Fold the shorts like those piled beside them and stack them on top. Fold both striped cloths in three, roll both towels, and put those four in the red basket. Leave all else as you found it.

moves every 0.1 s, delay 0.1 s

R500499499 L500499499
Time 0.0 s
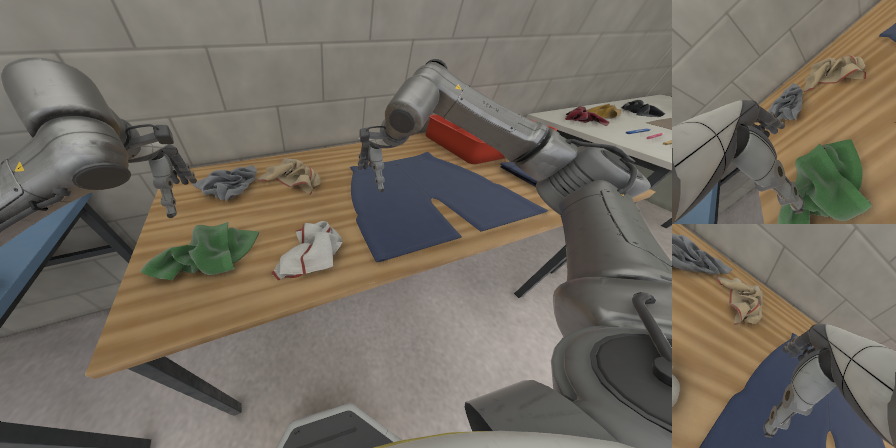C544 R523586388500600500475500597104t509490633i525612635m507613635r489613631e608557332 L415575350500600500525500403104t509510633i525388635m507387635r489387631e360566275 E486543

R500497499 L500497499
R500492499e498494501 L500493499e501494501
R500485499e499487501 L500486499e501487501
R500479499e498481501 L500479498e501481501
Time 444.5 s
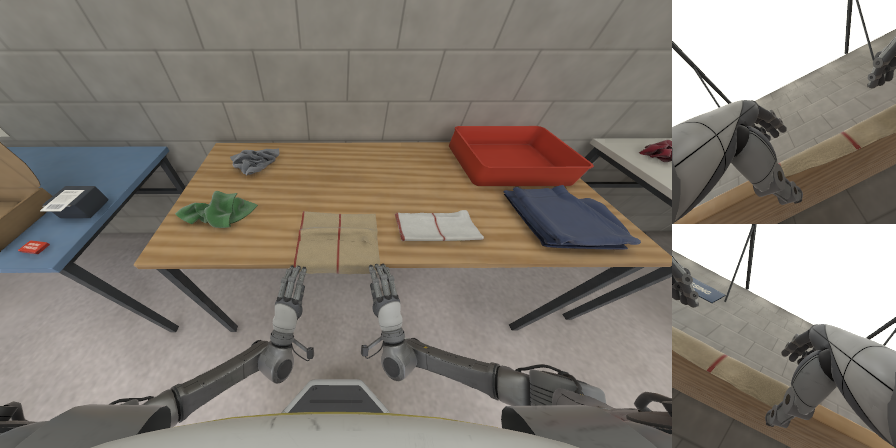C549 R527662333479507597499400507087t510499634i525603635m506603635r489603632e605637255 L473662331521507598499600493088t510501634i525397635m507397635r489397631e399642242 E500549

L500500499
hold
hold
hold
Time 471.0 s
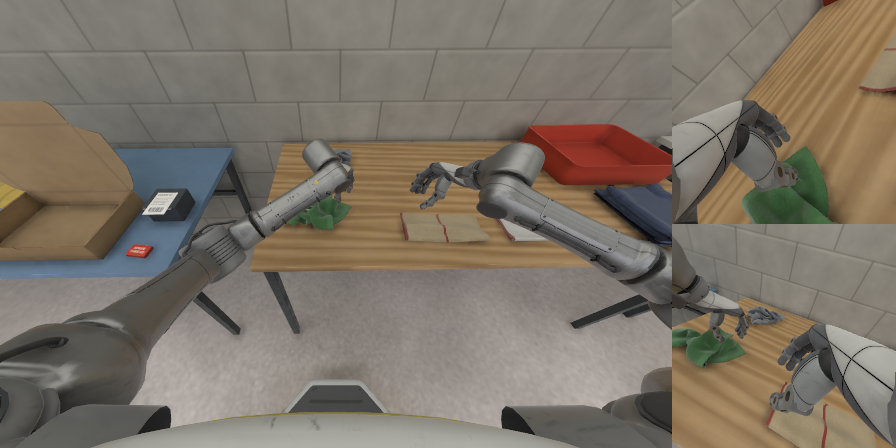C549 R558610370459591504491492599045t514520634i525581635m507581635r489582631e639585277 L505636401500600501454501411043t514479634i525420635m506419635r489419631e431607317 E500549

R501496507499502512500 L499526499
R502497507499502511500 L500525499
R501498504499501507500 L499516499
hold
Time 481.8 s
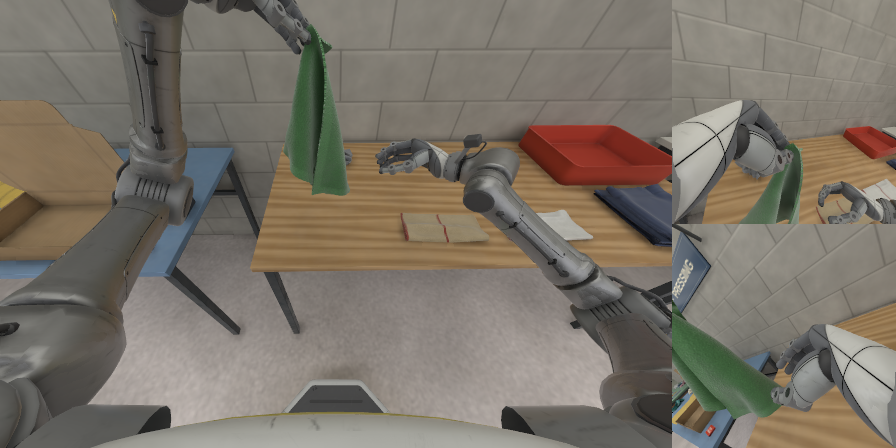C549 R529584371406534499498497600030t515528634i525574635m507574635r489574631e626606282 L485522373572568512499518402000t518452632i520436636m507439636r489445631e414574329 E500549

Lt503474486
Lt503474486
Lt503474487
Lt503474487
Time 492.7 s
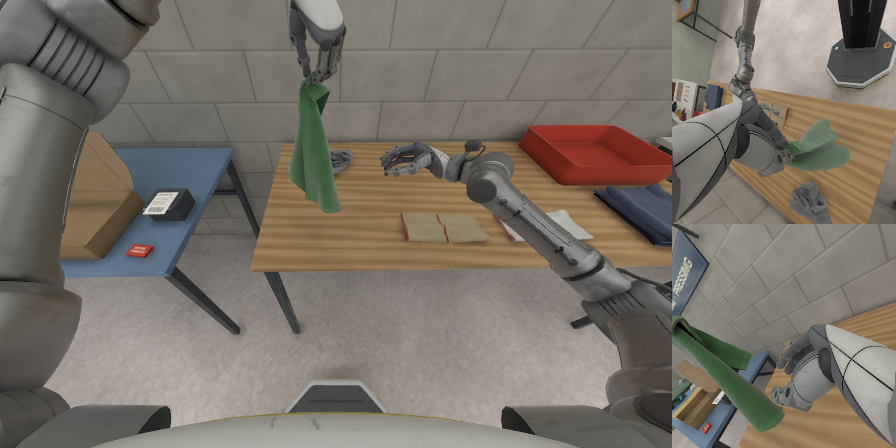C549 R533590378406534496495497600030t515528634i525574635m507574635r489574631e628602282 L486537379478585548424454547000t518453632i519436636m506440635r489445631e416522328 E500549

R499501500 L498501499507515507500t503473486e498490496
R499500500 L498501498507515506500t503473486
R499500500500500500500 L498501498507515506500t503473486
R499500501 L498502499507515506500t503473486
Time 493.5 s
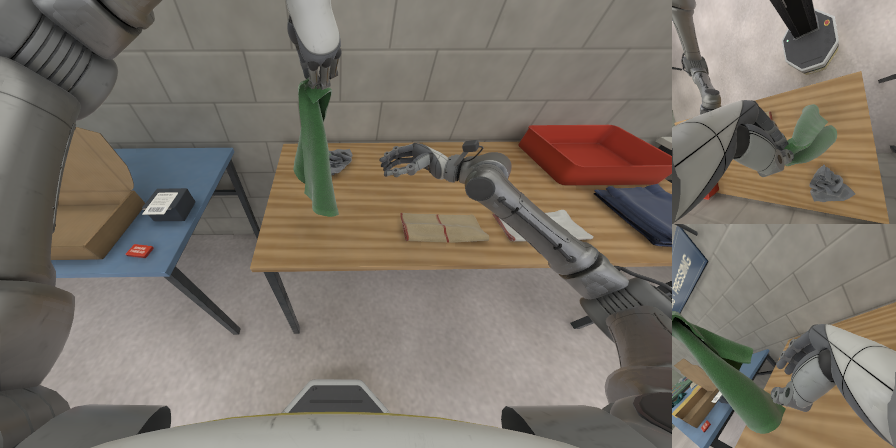C549 R533591379406534495494497600030t515528634i525574635m507574635r489574631e628601283 L486538380488572568454435560000t518453632i519436636m506440635r489445631e414520327 E500549

Lt503473486
Lt503473486
Lt503473486
Lt503473486
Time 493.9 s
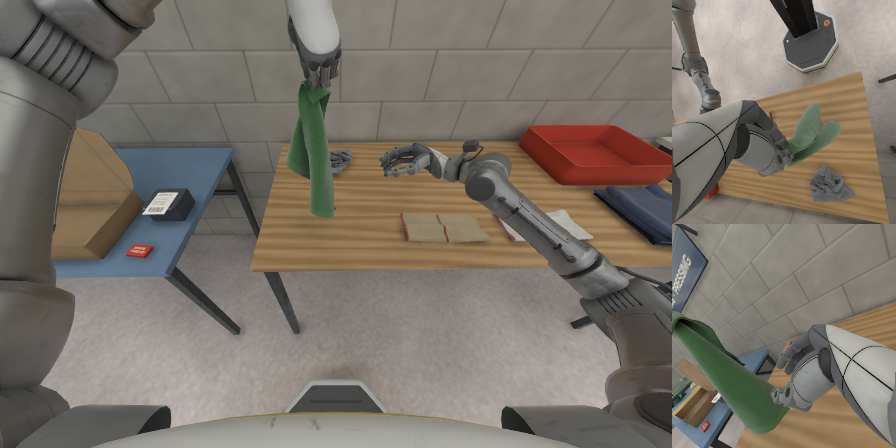C549 R534591379406534495494497600030t515528634i525574635m507574635r489574631e628601283 L486538380487572568453435560000t518453632i519436636m506440635r489445631e414520327 E500549

Lt503473486
Lt503473486
Lt503473486
Lt503473486
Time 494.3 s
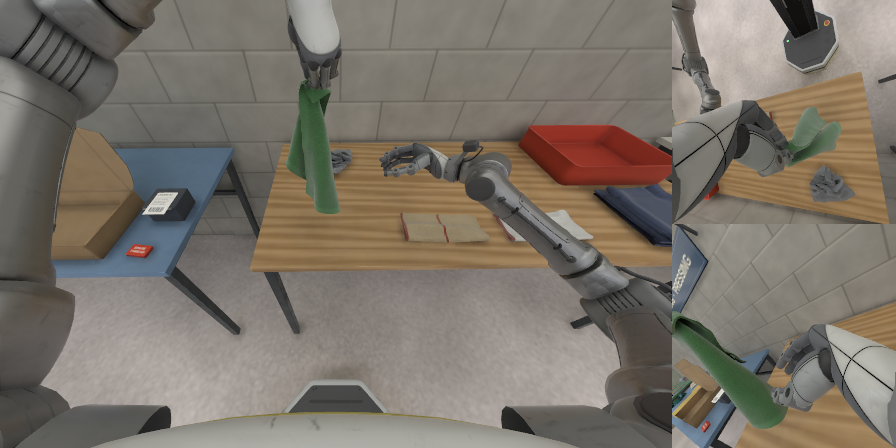C549 R534591379406534495494497600030t515528634i525574635m507574635r489574631e628601283 L486538380487572568453435560000t518453632i519436636m506440635r489445631e414520327 E500549

Lt503473486
Lt503473486
Lt503473486
Lt503473486
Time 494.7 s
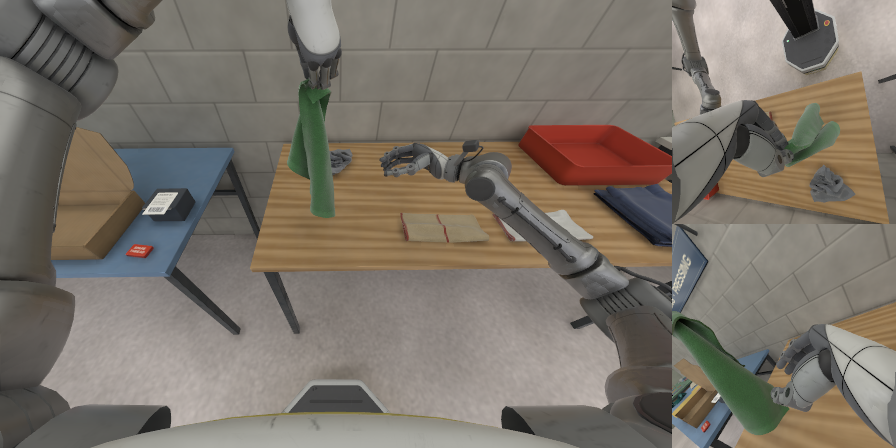C549 R534591379406534495494497600030t515528634i525574635m507574635r489574631e628601283 L486538380487572568453435560000t518453632i519436636m506440635r489445631e414520327 E500549

Lt503473486
Lt503473486
Lt503473486
Lt503473486
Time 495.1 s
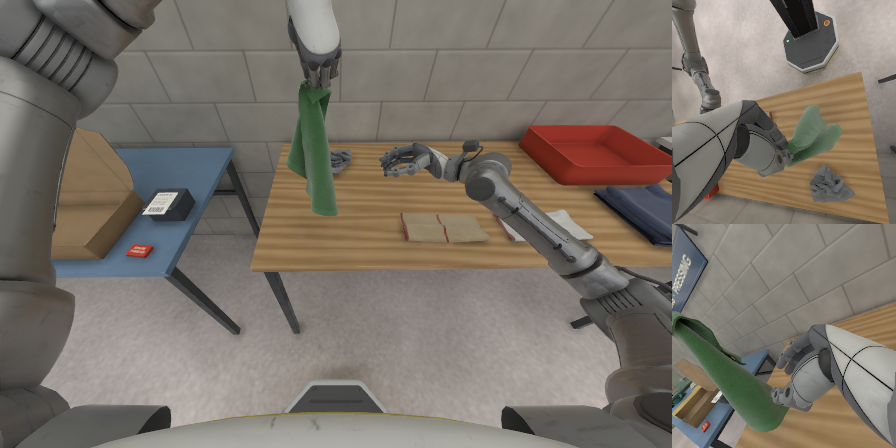C549 R534591379406534495494497600030t515528634i525574635m507574635r489574631e628601283 L486538380487572568453435560000t518453632i519436636m506440635r489445631e414520327 E500549

Lt503473486
Lt503473486
Lt503473486
Lt503473486
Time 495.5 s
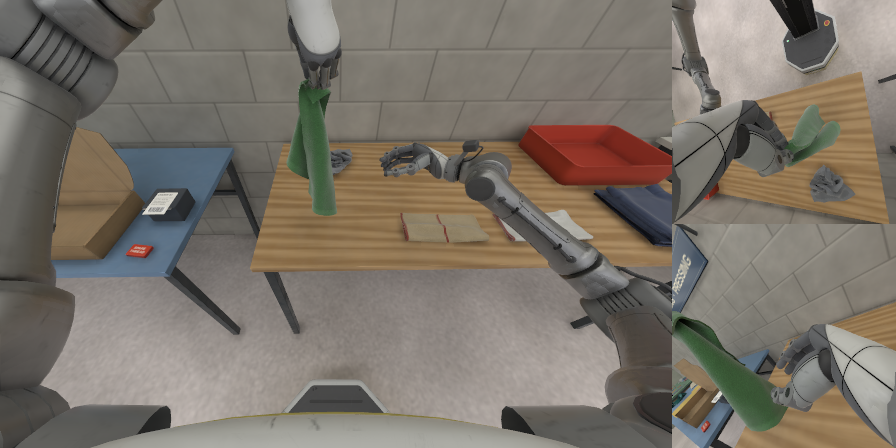C549 R534591379406534495494497600030t515528634i525574635m507574635r489574631e628601283 L486538380487572568453435560000t518453632i519436636m506440635r489445631e414520327 E500549

Lt503473486
Lt503473486
Lt503473486
Lt503473486
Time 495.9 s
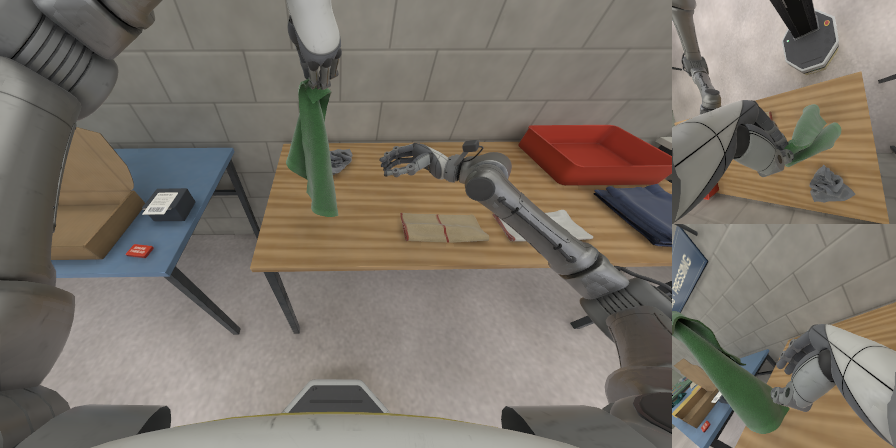C549 R534591379406534495494497600030t515528634i525574635m507574635r489574631e628601283 L486538380487572568453435560000t518453632i519436636m506440635r489445631e414520327 E500549

Lt503473486
Lt503473486
Lt503473486
Lt503473486
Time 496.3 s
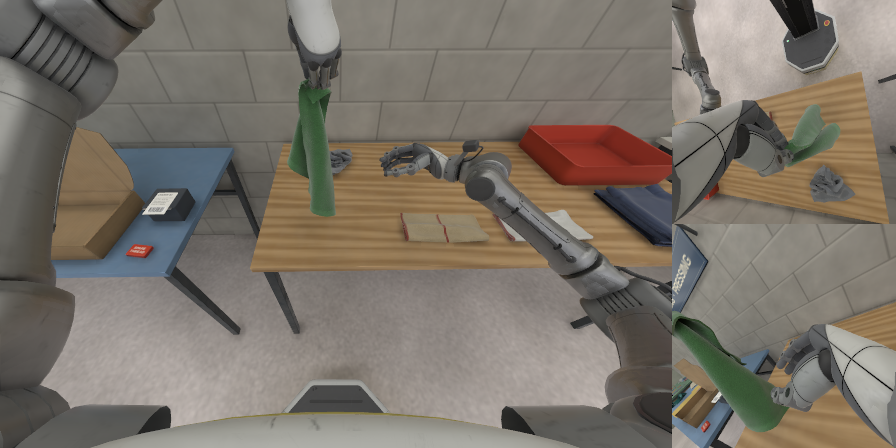C549 R534591379406534495494497600030t515528634i525574635m507574635r489574631e628601283 L486538380487572568453435560000t518453632i519436636m506440635r489445631e414520327 E500549

Lt503473486
Lt503473486
Lt503473486
Lt503473486
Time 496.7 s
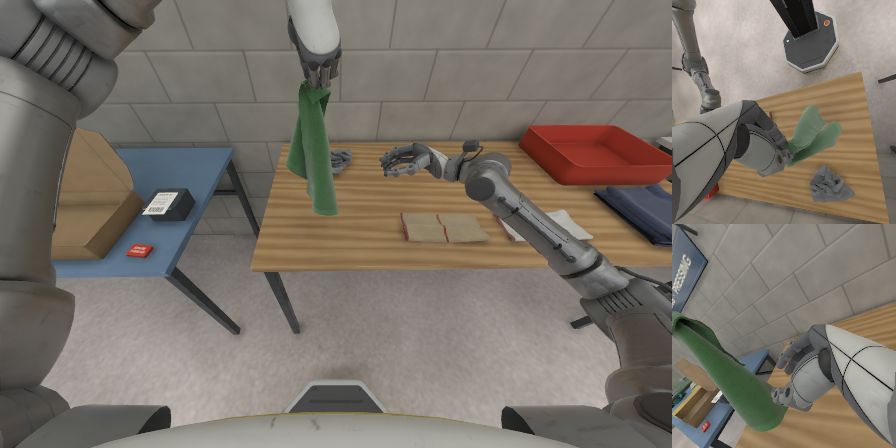C549 R534591379406534495494497600030t515528634i525574635m507574635r489574631e628601283 L486538380487572568453435560000t518453632i519436636m506440635r489445631e414520327 E500549

Lt503473486
Lt503473486
Lt503473486
Lt503473486
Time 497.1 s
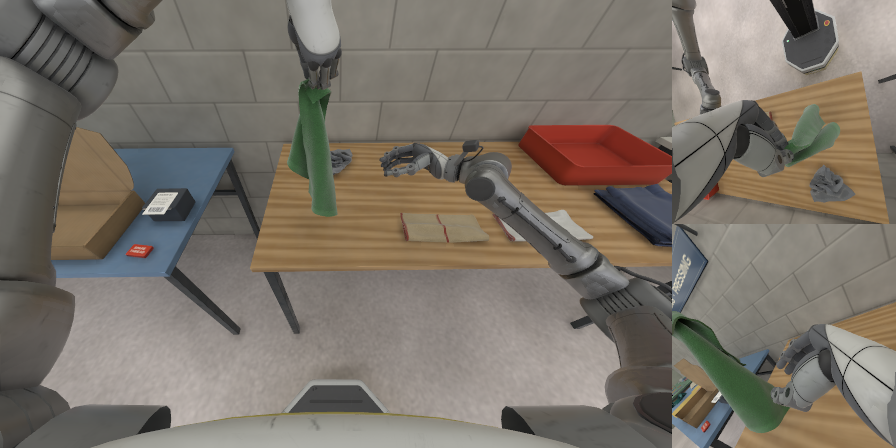C549 R534591379406534495494497600030t515528634i525574635m507574635r489574631e628601283 L486538380487572568453435560000t518453632i519436636m506440635r489445631e414520327 E500549

Lt503473486
Lt503473486
Lt503473486
Lt503473486
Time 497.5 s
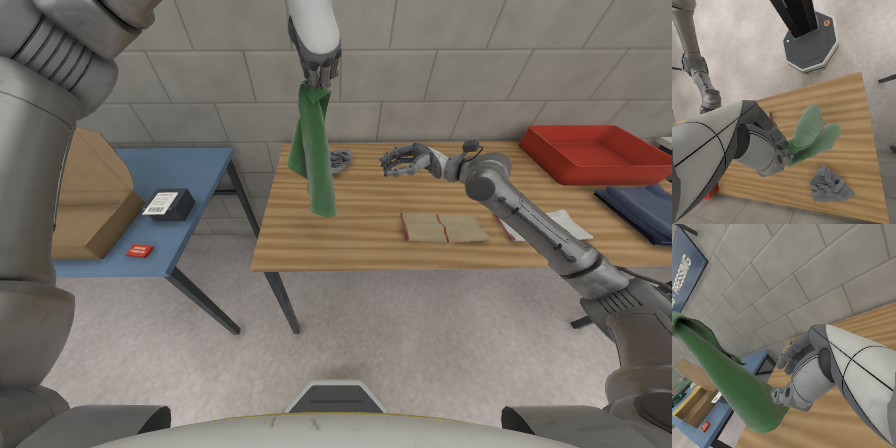C549 R534591379406534495494497600030t515528634i525574635m507574635r489574631e628601283 L486538380487572568453435560000t518453632i519436636m506440635r489445631e414520327 E500549

Lt503473486
Lt503473486
Lt503473486
Lt503473486
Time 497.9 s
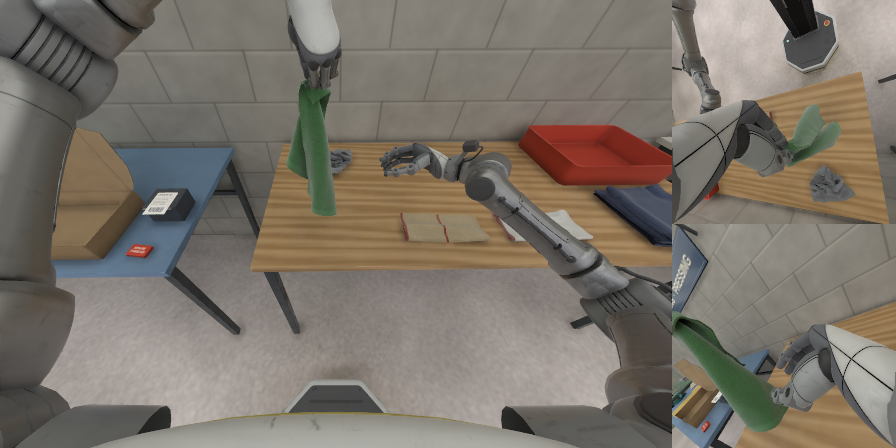C549 R534591379406534495494497600030t515528634i525574635m507574635r489574631e628601283 L486538380487572568453435560000t518453632i519436636m506440635r489445631e414520327 E500549

Lt503473486
Lt503473486
Lt503473486
Lt503473486
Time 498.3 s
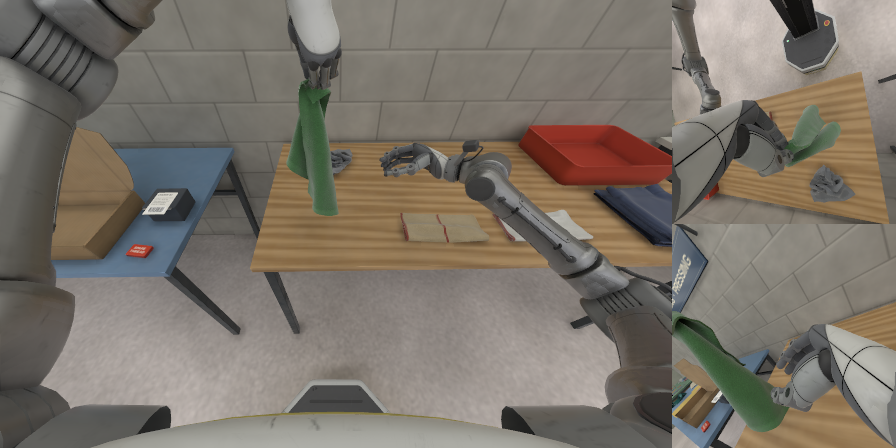C549 R534591379406534495494497600030t515528634i525574635m507574635r489574631e628601283 L486538380487572568453435560000t518453632i519436636m506440635r489445631e414520327 E500549

Lt503473486
Lt503473486
Lt503473486
Lt503473486
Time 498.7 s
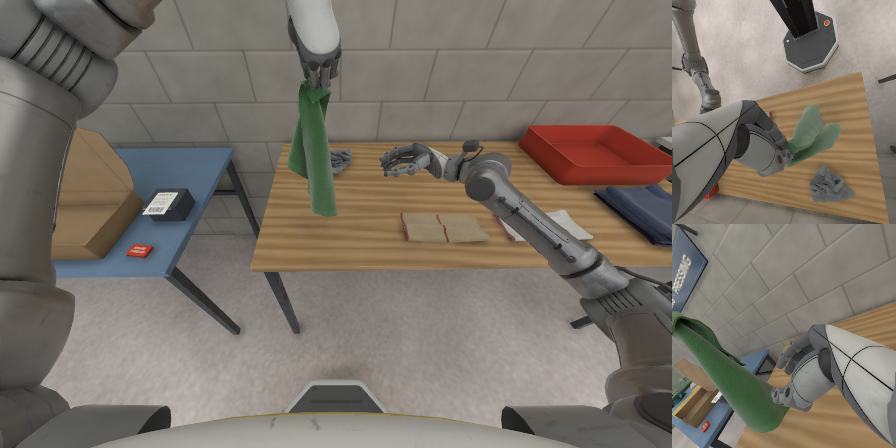C549 R534591379406534495494497600030t515528634i525574635m507574635r489574631e628601283 L486538380487572568453435560000t518453632i519436636m506440635r489445631e414520327 E500549

Lt503473486
Lt503473486
Rt500501500i500501500 Lt503473486
R493498503r500498500 Lt503473486
R484497511500500501500t500506499i500498500m500499500 Lt503473486
R478497517500501501500t500501500i500499500m500498500 L498499499t503473486
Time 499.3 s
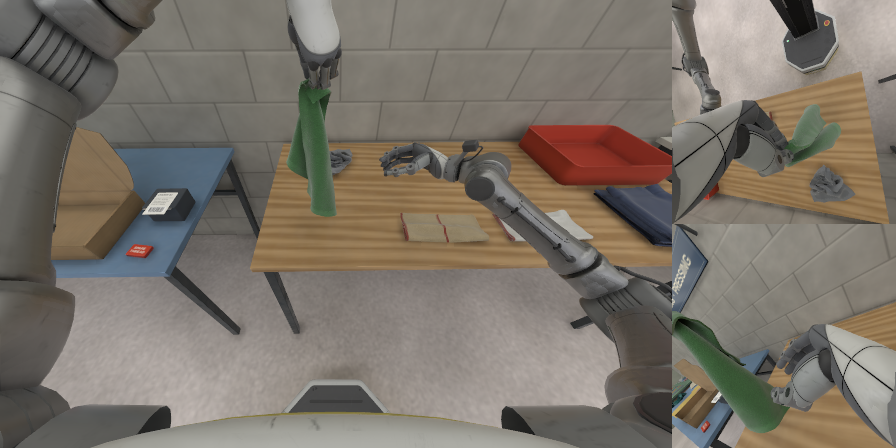C549 R533591380406534495494497600030t515528634i525574635m507574635r489574631e627601284 L486538380487572568453435560000t518453632i519436636m506440635r489445631e414520327 E500549

R477497518t500501500m500499500 Lt503473486
R477497517500501501500t500506498i500497499m500498499 Lt503473486
R477496517500501501500t500499500i500499500m500499500 Lt503473486
R477496517500502501500t500501500 Lt503473486
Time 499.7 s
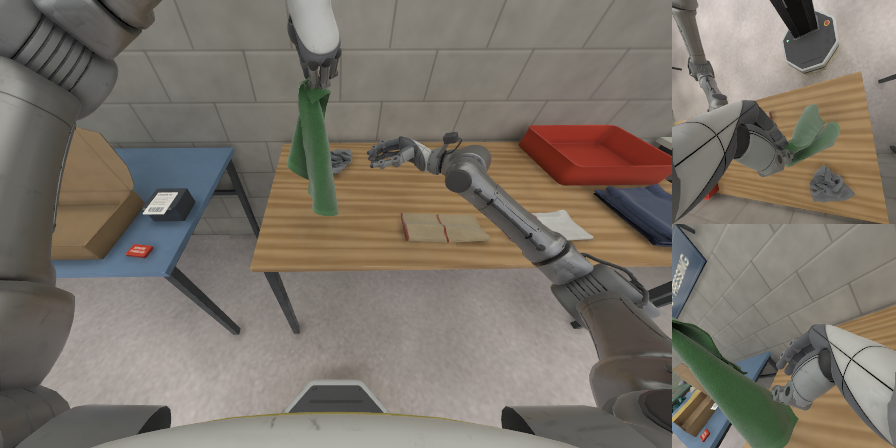C549 R524590387406533496494497600025t516532634i525573635m507572635r489572631e619603292 L486538380487572568453435560000t518453632i519436636m506440635r489445631e414520327 E500549

R478497518t500504500i500498500m500498500 Lt503473486
R478497518t501511498i499494499m500497499 Lt503473486
R477497518500501501500t499497501i500500501m500501500 Lt503473486
R483497512i500502501 Lt503473486
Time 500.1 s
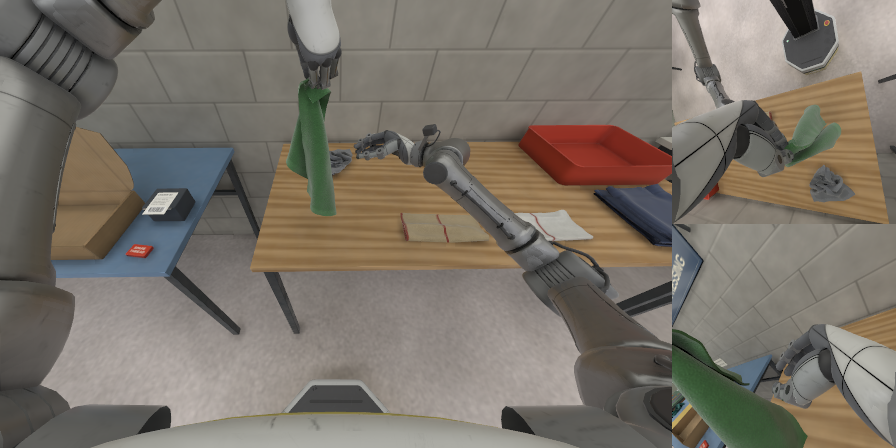C549 R515589395405532497496497600017t516537633i525570635m507570635r489572631e610604300 L486538380487572568453435560000t518453632i519436636m506440635r489445631e414519327 E500549

R491497505m500502501 Lt503473486
Lt503473486
Lt503473486
Rt500499500 Lt503473486
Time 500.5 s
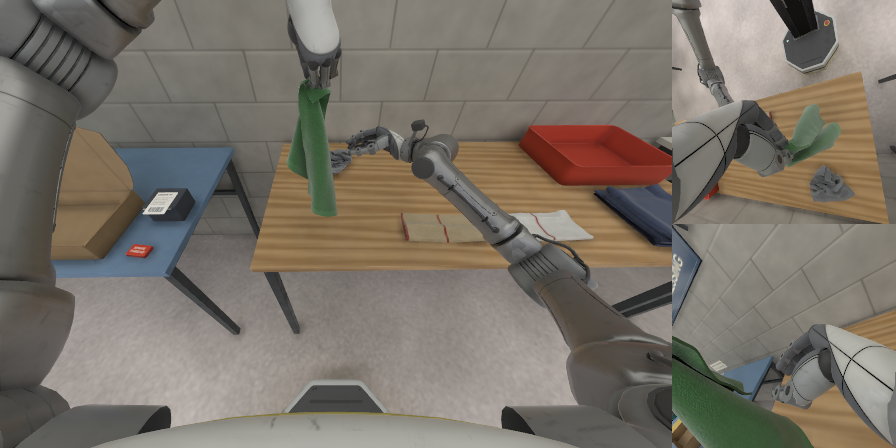C549 R511589399405531497496497600025t515531634i525571636m507572635r489572631e606605304 L486538380487572568453435560000t518453632i519436636m506440635r489445631e414519326 E500549

Lt503473486
Lt503473486
Lt503473486
Lt503473486
R498496498t500502500i500498500m500498500r500498500 Lt503473486
R493485499499496503500t500505499i500497499m500498499 Lt503473486
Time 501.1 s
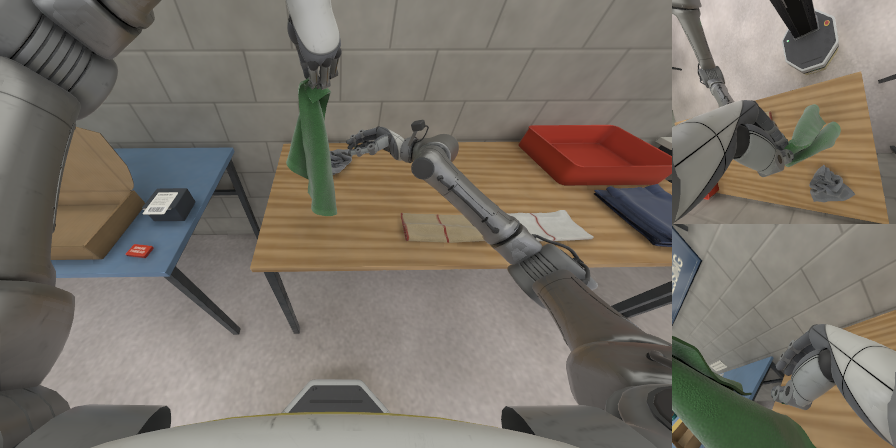C549 R511589399405531498497497600026t515530634i525571636m507572636r489572631e606605304 L486538380487572568453435560000t518453632i519436636m506440635r489445631e414519327 E500549

R488474499498492506500t500502500i500498500m500498500 Lt503473486
R486467499498490508500 Lt503473486
R485467499498490508500 Lt503473486
R485466499498490507500 Lt503473486
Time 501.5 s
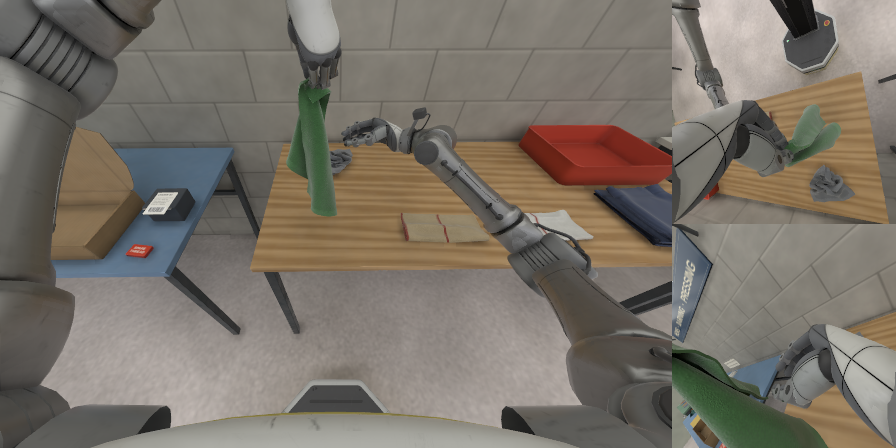C549 R507580398404524488488499599021t516532634i525569636m507570635r489570631e604599308 L486538380487572568453435560000t518453632i519436636m506440635r489445631e414519327 E500549

R485467499498490507500 Lt503473486
R485467499498490507500 Lt503473486
R485470498498490507500 Lt503473486
R484481497 Lt503473486
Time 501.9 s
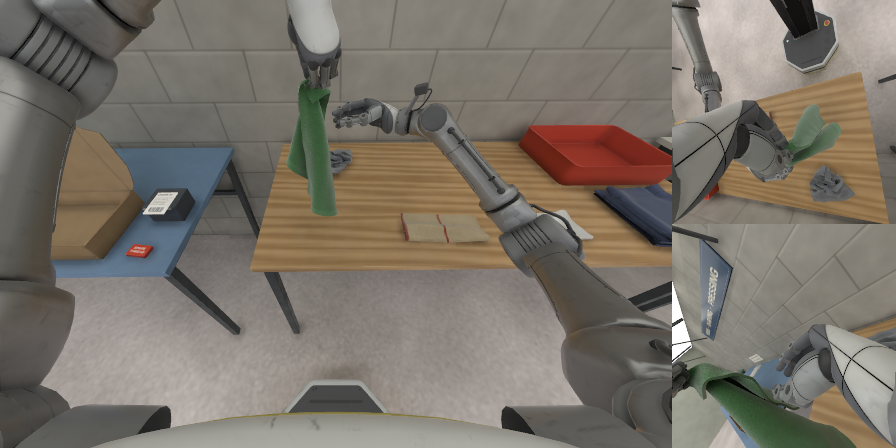C549 R501566398404513474473500596021t515532634i525569636m507569636r489570631e599594315 L486538380487572568453435560000t518453632i519436636m506440635r489445631e414519326 E500549

R483493495 Lt503473486
R482498494500500500500 Lt503473486
R482499495 Lt503473486
R482500495 Lt503473486
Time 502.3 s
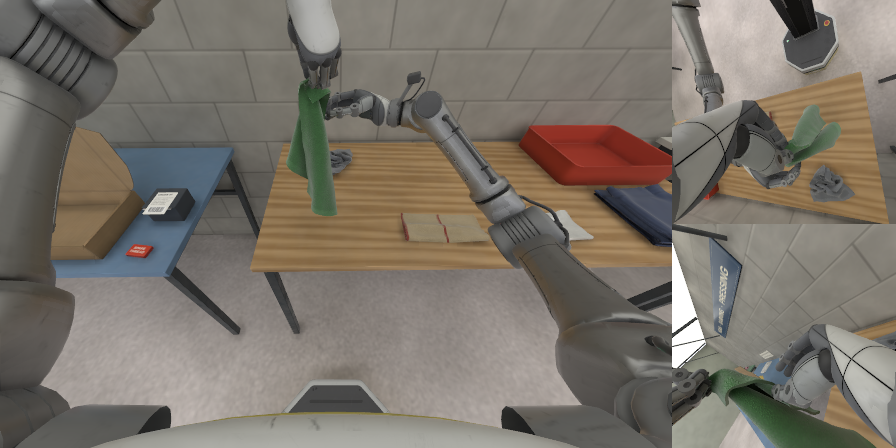C549 R494561396406509468468500595021t515532634i525569636m507569635r489570631e594592318 L486538380487572568453435560000t518453632i519436636m506440635r489445631e414519326 E500549

R483500495 Lt503473486
R489499496 Lt503473486
Lt503473486
Lt503473486
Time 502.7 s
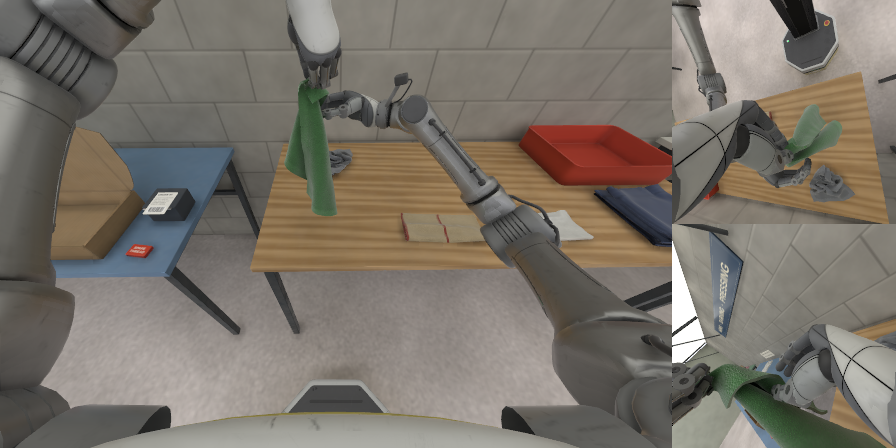C549 R488562395406509468468500595021t515532634i525569636m507569636r489570631e591592319 L486538380487572568453435560000t518453632i519436636m506440635r489445631e414519326 E500549

Lt503473486
Lt503473486
Lt503473486
Lt503473486
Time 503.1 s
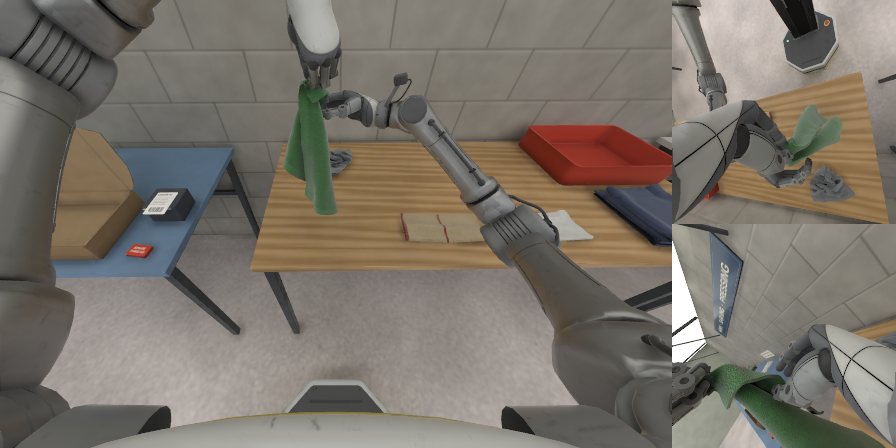C549 R488562395406509468468500595021t515532634i525569636m507569635r489570631e591593319 L486538380487572568453435560000t518453632i519436636m506440635r489445631e414519326 E500549

R500498498 Lt503473486
Lt503473486
Lt503473486
R500499499 Lt503473486
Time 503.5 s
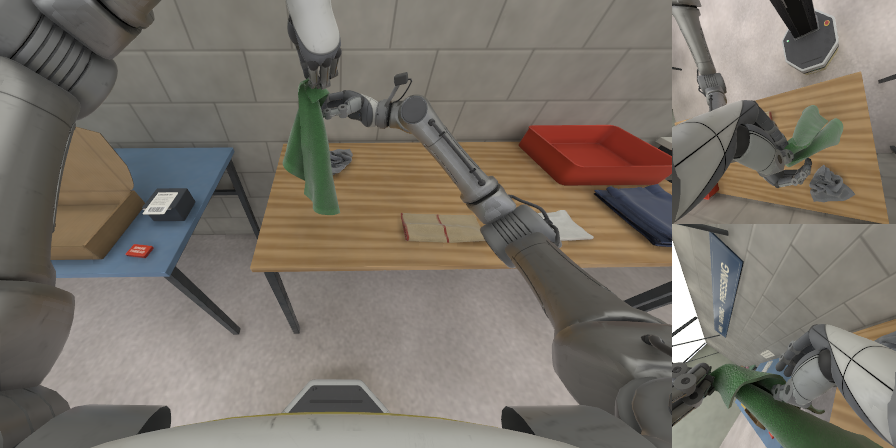C549 R488561395406509468468500595021t515532634i525569636m507569636r489570631e591592319 L486538380487572568453435560000t518453632i519436636m506440635r489445631e414519326 E500549

Lt503473486
Lt503473486
Lt503473486
Lt503473486
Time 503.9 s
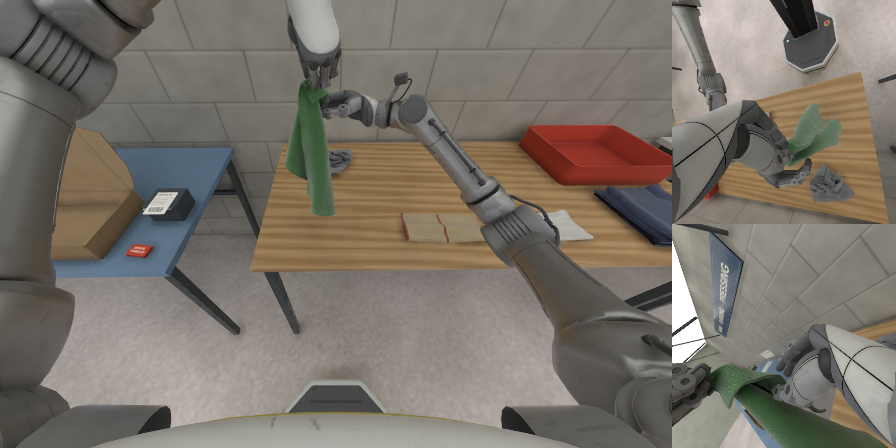C549 R488561395406509468468500595021t515532634i525569636m507569635r489570631e591592319 L486538380487572568453435560000t518453632i519436636m506440635r489445631e414519326 E500549

Lt503473486
Lt503473486
Lt503473486
Lt503473486
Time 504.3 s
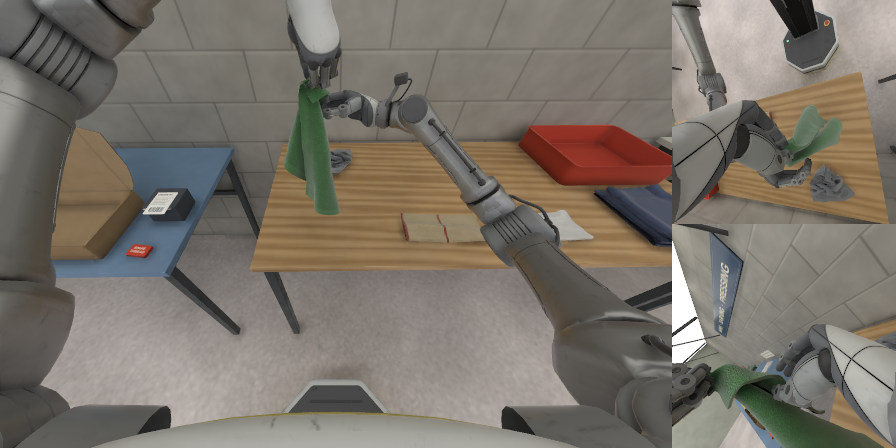C549 R488561395406509468468500595021t515532634i525569636m507569636r489570631e591592319 L486538380487572568453435560000t518453632i519436636m506440635r489445631e414519326 E500549

Lt503473486
Lt503473486
Lt503473486
Lt503473486
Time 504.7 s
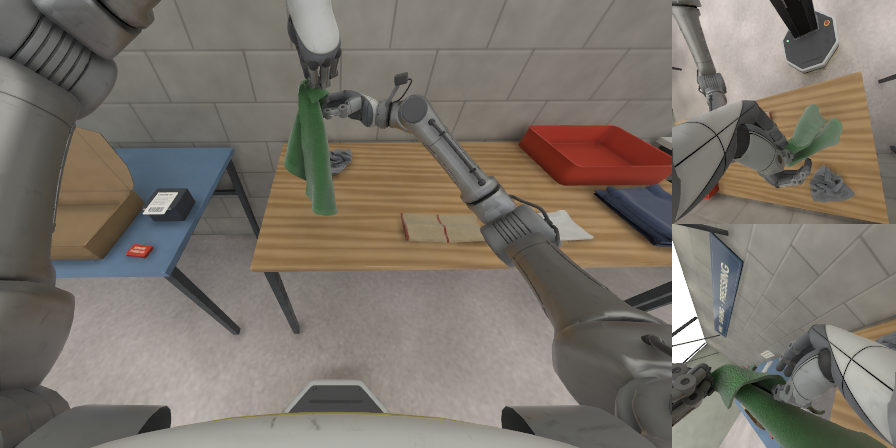C549 R488561395406509468468500595021t515532634i525569636m507569636r489570631e591592319 L486538380487572568453435560000t518453632i519436636m506440635r489445631e414519326 E500549

Lt503473486
Lt503473486
Lt503473486
Lt503473486
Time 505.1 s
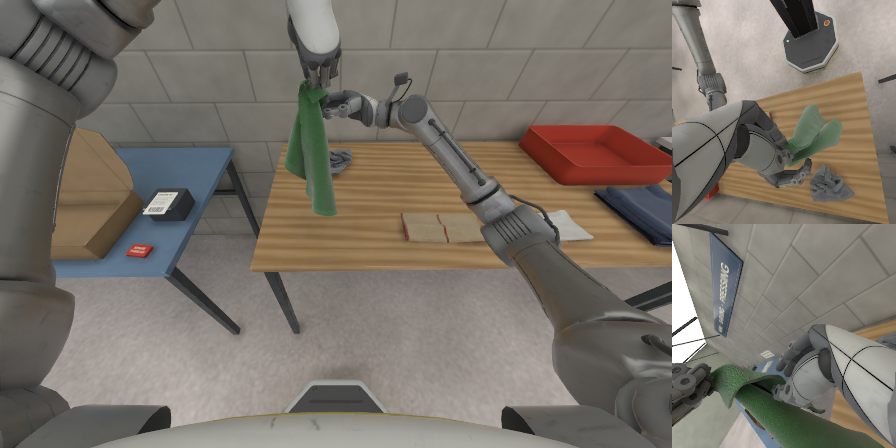C549 R488561395406509468468500595021t515532634i525569636m507569635r489570631e591592319 L486538380487572568453435560000t518453632i519436636m506440635r489445631e414519326 E500549

Lt503473486
Lt503473486
Lt503473486
Lt503473486
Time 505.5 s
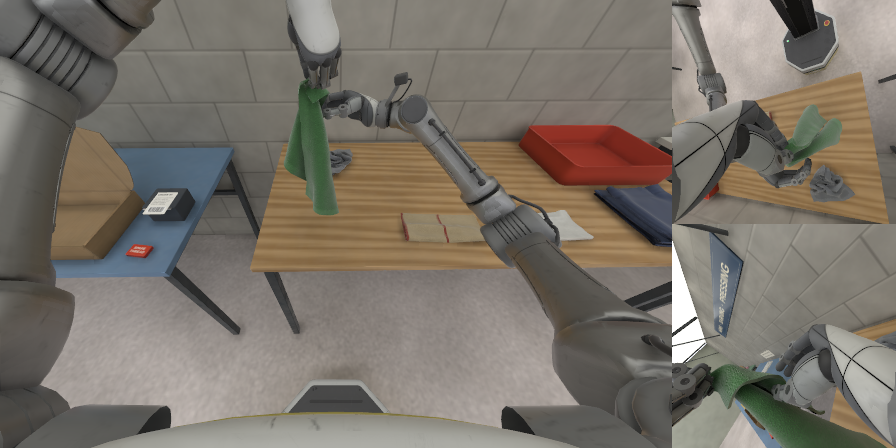C549 R488561395406509468468500595021t515532634i525569636m507569636r489570631e591592319 L486538380487572568453435560000t518453632i519436636m506440635r489445631e414519326 E500549

Lt503473486
Lt503473486
Lt503473486
Lt503473486
Lt503473486
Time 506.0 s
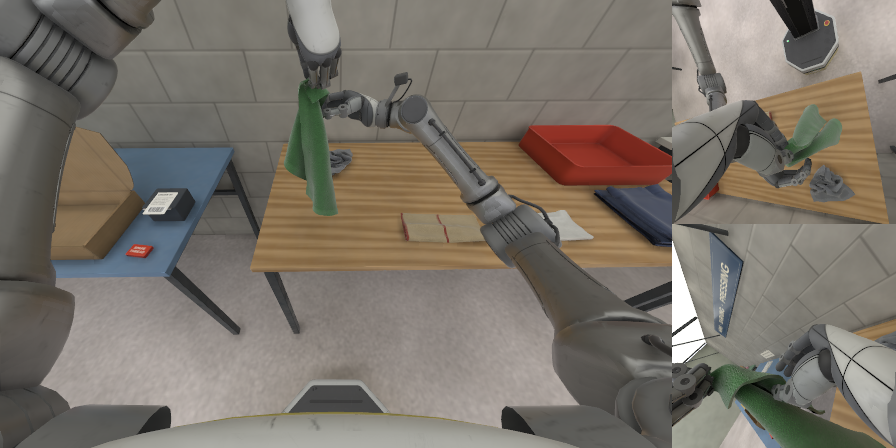C549 R488561395406509468468500595021t515532634i525569636m507569636r489570631e591592319 L486538380487572568453435560000t518453632i519436636m506440635r489445631e414519326 E500549

Lt503473486
Lt503473486
R498502498 Lt503473486
R496507498 Lt503473486
R493511497 Lt503473486
R492512497 Lt503473486
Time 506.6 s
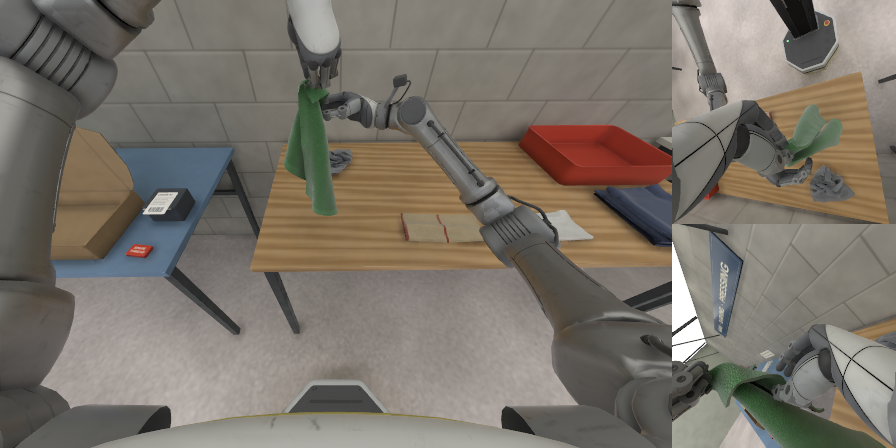C549 R487563395406509468468500595021t515532634i525569636m507569635r489570631e591593319 L486538380487572568453435560000t518453632i519436636m506440635r489445631e414519326 E500549

R492513497 Lt503473486
R492513498 Lt503473486
R493513498 Lt503473486
R493513499 Lt503473486
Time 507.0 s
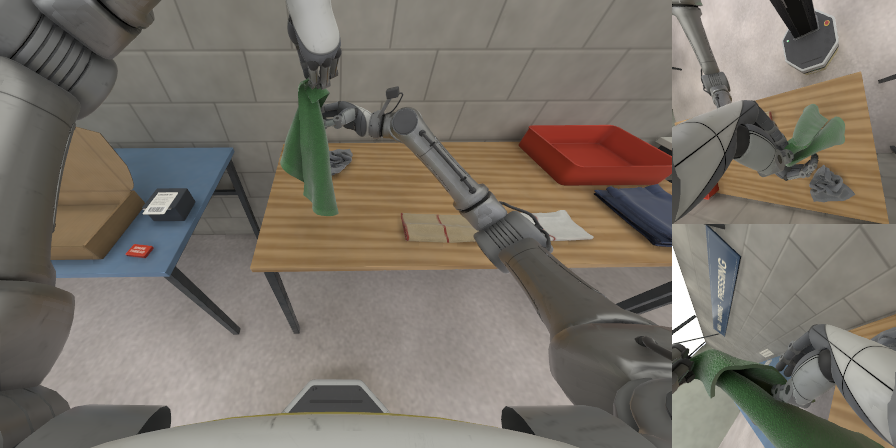C549 R484568394406509468468500595021t515532634i525569636m507569636r489570631e589596318 L486538380487572568453435560000t518453632i519436636m506440635r489445631e414519326 E500549

R494515499 Lt503473486
R494515499 Lt503473486
R494515499 Lt503473486
R493515499 Lt503473486
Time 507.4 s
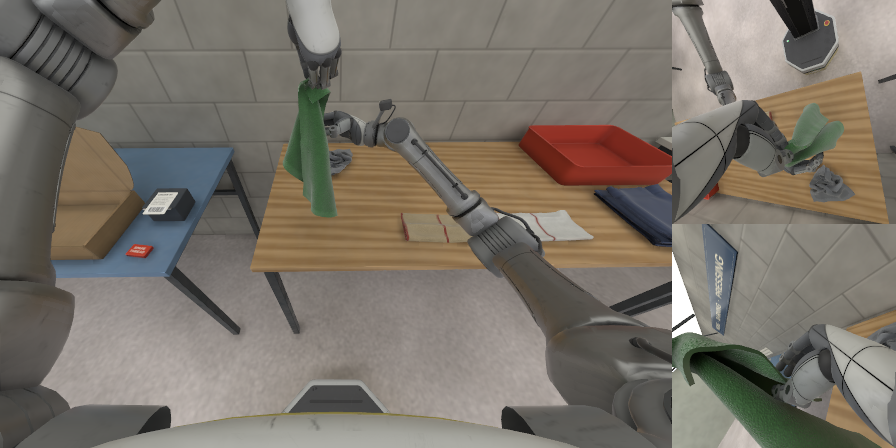C549 R482575395406509468468500595021t515532634i525569636m507569636r489570631e586600317 L486538380487572568453435560000t518453632i519436636m506440635r489445631e414519326 E500549

R495514499 Lt503473486
R498513500 Lt503473486
R500511500 Lt503473486
R501511500 Lt503473486
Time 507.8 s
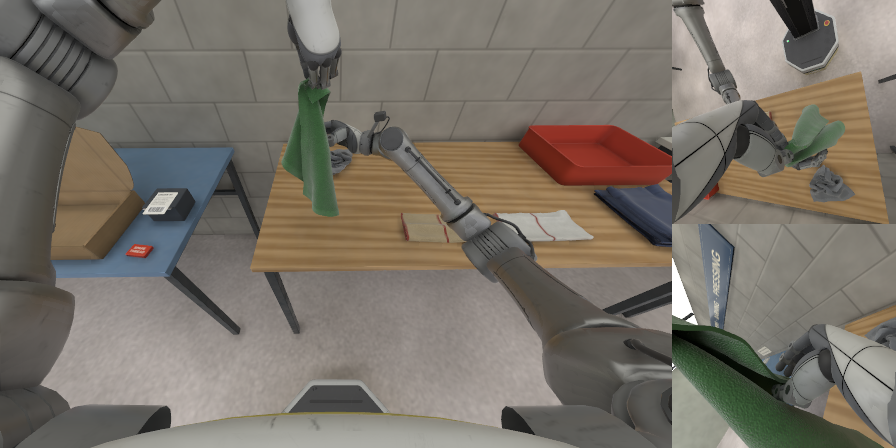C549 R480581395406509468468500595021t515532634i525569636m507569636r489570631e584602316 L486538380487572568453435560000t518453632i519436636m506440635r489445631e414519326 E500549

R501511500 Lt503473486
R501512500 Lt503473486
R500509499 Lt503473486
Lt503473486
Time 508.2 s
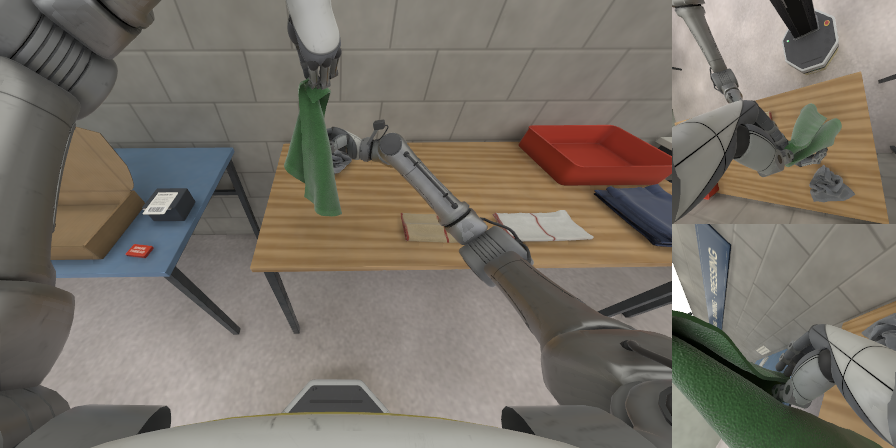C549 R480586396406509468468500595021t515532634i525569636m507569636r489570631e583605315 L486538380487572568453435560000t518453632i519436636m506440635r489445631e414519326 E500549

Lt503473486
Lt503473486
Lt503473486
Lt503473486
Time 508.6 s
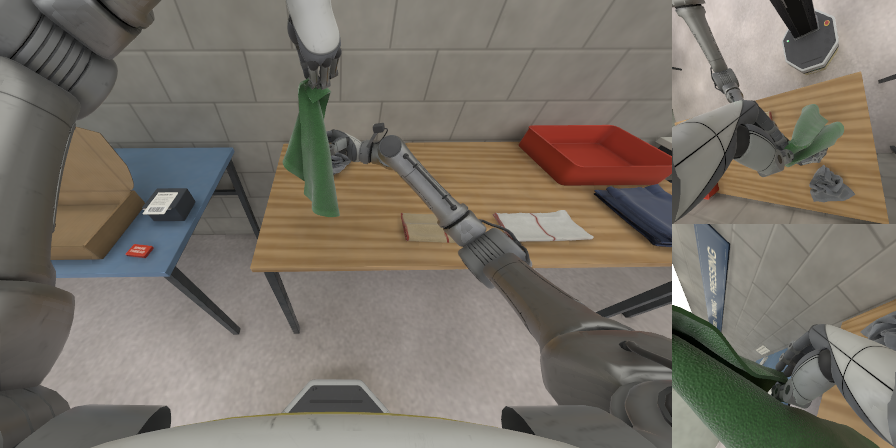C549 R480588396406509468468500595021t515532634i525569636m507569636r489570631e583605315 L486538380487572568453435560000t518453632i519436636m506440635r489445631e414519326 E500549

Lt503473486
Lt503473486
Lt503473486
Lt503473486
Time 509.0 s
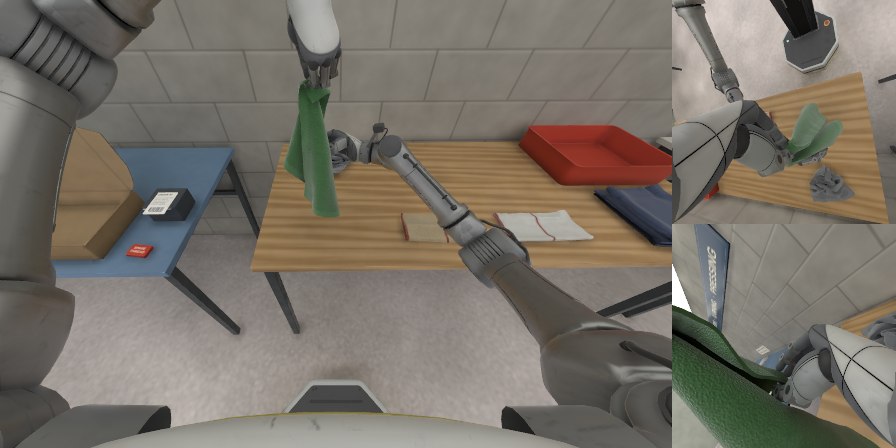C549 R480588396406509468468500595021t515532634i525569636m507569636r489570631e583605315 L486538380487572568453435560000t518453632i519436636m506440635r489445631e414519326 E500549

Lt503473486
Lt503473486
Lt503473486
Lt503473486
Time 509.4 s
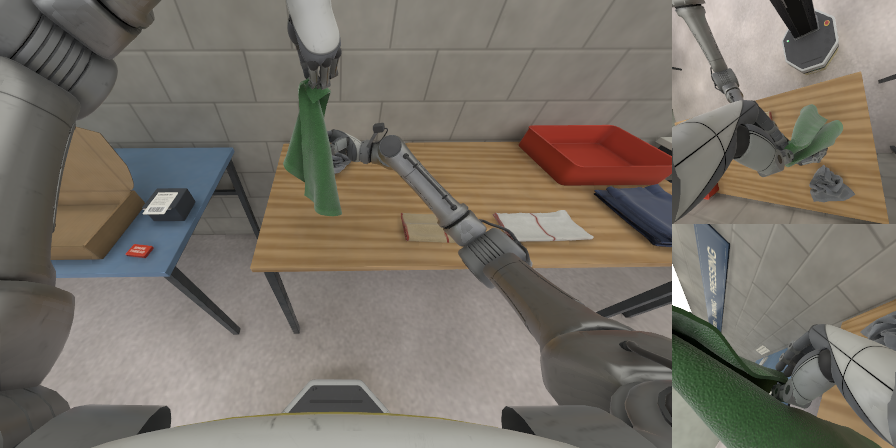C549 R480587396406509468468500595021t515532634i525569636m507569636r489570631e583605315 L486538380487572568453435560000t518453632i519436636m506440635r489445631e414519326 E500549

Lt503473486
Lt503473486
Lt503473486
Lt503473486
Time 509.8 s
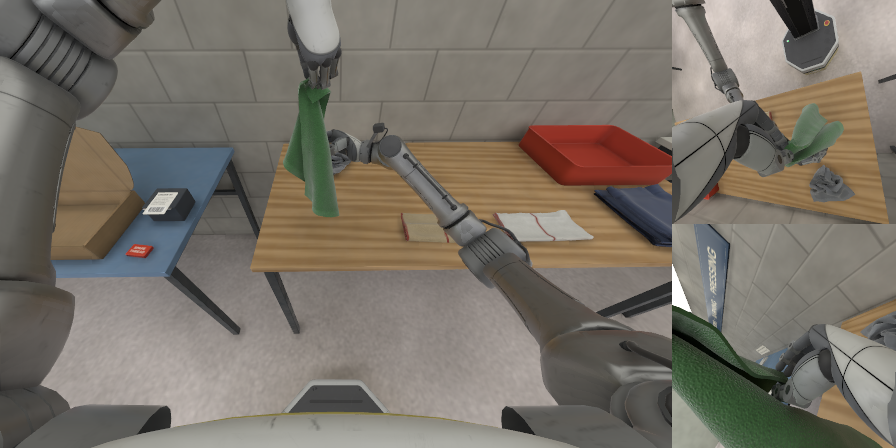C549 R480588396406509468468500595021t515532634i525569636m507569636r489570631e583605315 L486538380487572568453435560000t518453632i519436636m506440635r489445631e414519326 E500549

Lt503473486
Lt503473486
Lt503473486
Lt503473486
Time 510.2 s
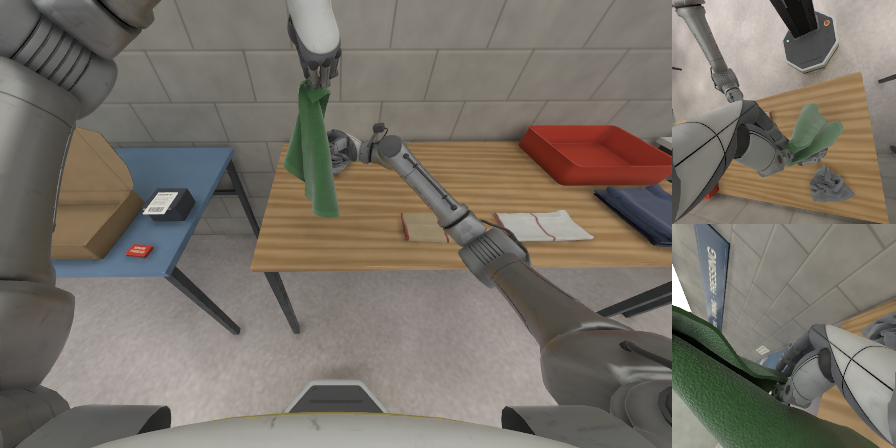C549 R480588396406509468468500595021t515532634i525569636m507569636r489570631e583605315 L486538380487572568453435560000t518453632i519436636m506440635r489445631e414519326 E500549

Lt503473486
Lt503473486
Lt503473486
Rt500501500i500498500m500499500r500499500 Lt503473486
Rt501504500i500495500m500495500r500495500 Lt503473486
